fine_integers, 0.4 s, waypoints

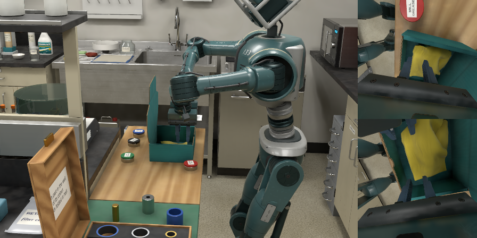R 362 -59 81, 0 14 -99, 100 0 0, 28. L 356 52 82, -1 -12 -99, 100 -1 -1, 28. Base. Camera 233 1770 760, 8 -94 -33, -100 -8 1
36177,-5885,8126,-21543,-21506,-1515,2771,35647,5222,8201,21670,21572,-1415,2805,0,0,0

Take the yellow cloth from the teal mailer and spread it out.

35627,-6015,3168,-21467,-21417,-1161,2771,35164,5110,3261,21771,21699,-1543,2805,14,-29,0
